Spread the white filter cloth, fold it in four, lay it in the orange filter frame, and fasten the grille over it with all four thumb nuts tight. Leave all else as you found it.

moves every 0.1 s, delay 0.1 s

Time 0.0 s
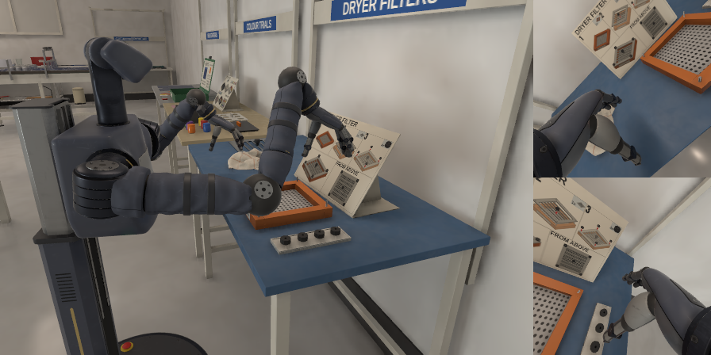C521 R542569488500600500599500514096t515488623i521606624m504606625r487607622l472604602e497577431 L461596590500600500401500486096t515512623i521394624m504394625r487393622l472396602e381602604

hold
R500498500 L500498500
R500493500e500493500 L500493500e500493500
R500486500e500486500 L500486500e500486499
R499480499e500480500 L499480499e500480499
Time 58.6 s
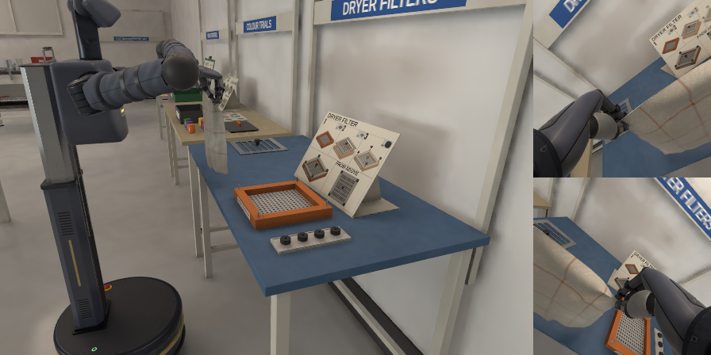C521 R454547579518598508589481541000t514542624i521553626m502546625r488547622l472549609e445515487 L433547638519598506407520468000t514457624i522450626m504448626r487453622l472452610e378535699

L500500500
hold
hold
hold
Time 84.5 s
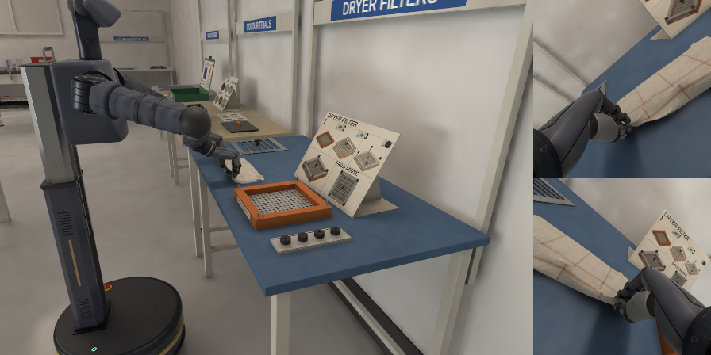C521 R467622585525596509591473531000t515537624i521550626m504550625r487547622l472549609e450551499 L446622643525596509409527468000t516463625i523449626m504452625r488454622l473451609e366567697

R497507499 L497507499
hold
L500500500
hold
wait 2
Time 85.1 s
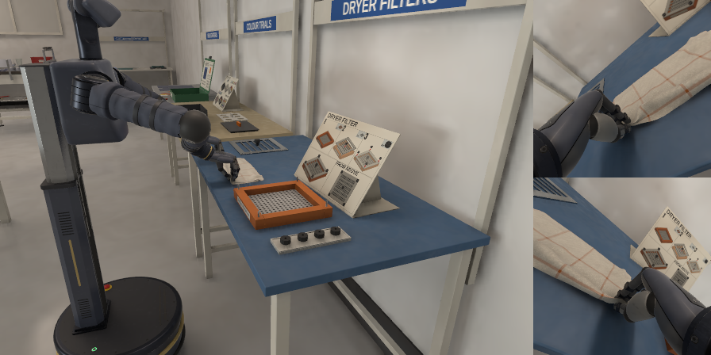C521 R466624584525596509591473531000t515537624i521550626m504550625r487547622l472549609e449554499 L445624643525596509409527468000t516463625i523449626m504452625r488454622l473451609e365569696

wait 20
Rt503527488i498485493m500494496r500503500l499503501 Lt502469486i497516493m500504497r500497500l499497501
Rt501508496i500503500m500508500r499511501l497512502 Lt500490495i498499499m500490500r499485502l497488502
Rt500486500i500522501m500519501r498527501l498524501 Lt500514499i500481501m500477501r499474502l497474501
Rt500477500i498527500m500523500r499529500l500525500 Lt500525499i502474499m501474501r499476500l500473499
Rt500474501i498522499r501521499 Lt500529501i501472499r501480498
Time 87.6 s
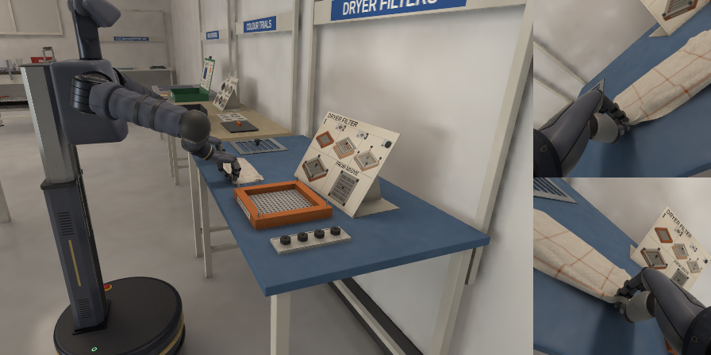C521 R466624584525596509591473531003t515538623i522555626m504558625r486558623l470561611e449554499 L445624643525596509409527468002t515461623i520444626m504442625r487440624l470439611e365569696

Rt500486500i499513498m500513499l501510499 Lt500515500i500486499m500488500l502490499
Ri500505500r501503499l502506499 Li500496499l501496499
Lt500503500i500502500m500497500
hold
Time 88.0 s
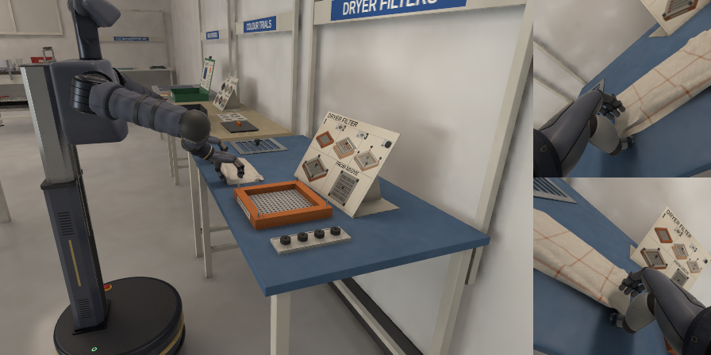C521 R466624584525596509591473531048t515515624i521579625m504578625r487579622l471580610e449554499 L445624643525596509409527468049t515485624i521419625m504421625r488421622l472419610e365569696

Rt500498501
hold
Rt500497501
Lt499503501
hold
R500499499 L500498500
R500494499 L500494500
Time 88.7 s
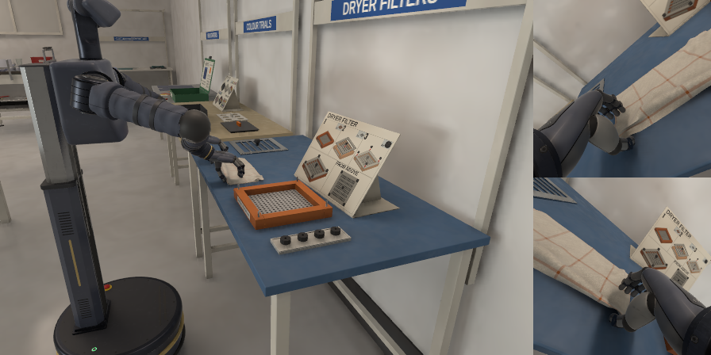C521 R466624584525596509591473531049t515515625i521579626m504579625r487580621l473582610e449554499 L445624643525596509409526468049t515485625i521421625m504421625r488420622l472419609e365569696

R501488501500498500500 L501488500500502500500e501491504
R502484501499495501500t500501499 L500484500500505501500t500499500e499486507
R505483502498491503500 L500483501500509503500
R509484503497485504500 L501484501499515505500t500498499
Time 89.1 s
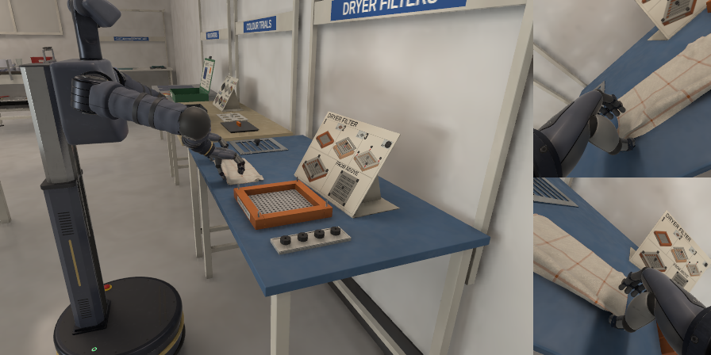C521 R466620584524597509590474535052t515513625i521579626m504579625r487580621l473582610e449550497 L445620643524597508408526472052t515488625i521421625m504421625r488420622l472419609e365566698

R513486504496479506500e500468485 L502486501499522507500
R515489506495474507500e500465490 L502489500499526509500
R517491509495471507500e501463500 L503491498500528509500e496483505
R518493512495470506500e504459515 L504492496500530507500e502478505
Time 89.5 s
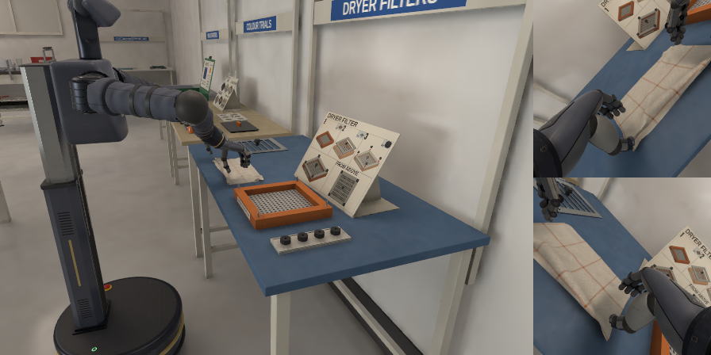C521 R471614586513599508577485562051t515514624i521579626m504579625r487580621l473582610e450538492 L446614642515599501401515501050t515486624i521421625m504421625r488420622l472419609e362555703

R516493513496475504500 L504494496500525505500
R512494510498485502500 L504495498500515502500
R506498505499491501500 L501499497500509502500
R504499504500493500500 L501499497501507501500
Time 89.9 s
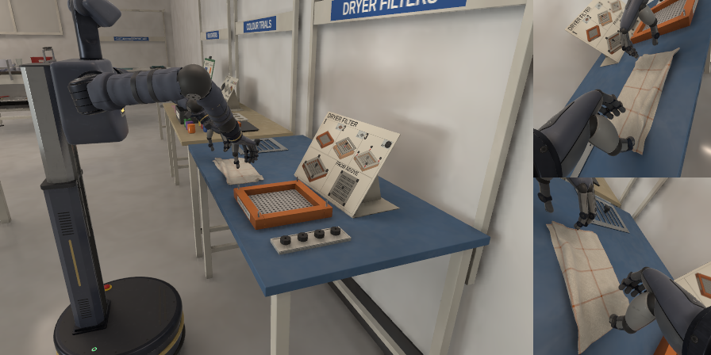C521 R477611591504600505551494586051t515514624i521579626m504579625r487580621l473582610e451522500 L447611641507600498407507536050t515486624i521421625m504421625r488420622l472419609e363548704

R504500504499493500500 L501499496501507501500
R503501504498493501500e498478525 L501499497500507501500
R506498505499494500500e497479526 L501499499500507501500
R508497505499494500500e499491517 L501499498500507501500
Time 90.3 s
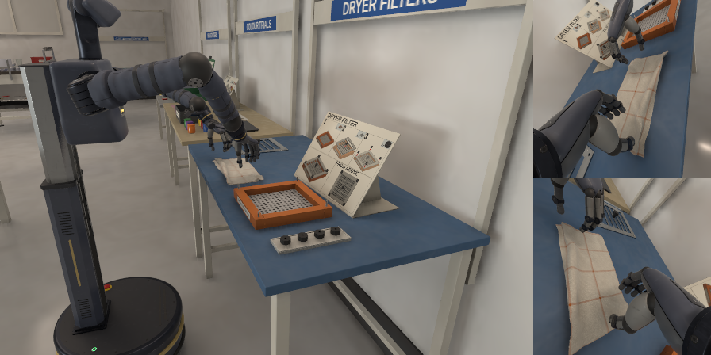C521 R479611593503600504541495591051t515514624i521579626m504579625r487580621l473582610e451514509 L447611639505600498411505546050t515486624i521421625m504421625r488420622l472419609e365546704

R507498505499493500500e502505505 L501498497501507501500
R506499510499487501500e507531490 L503498493501512501500
R509498515498481501500e508549485 L505498488501518502500
R511499518498478501500e506551497 L508499485501521502500
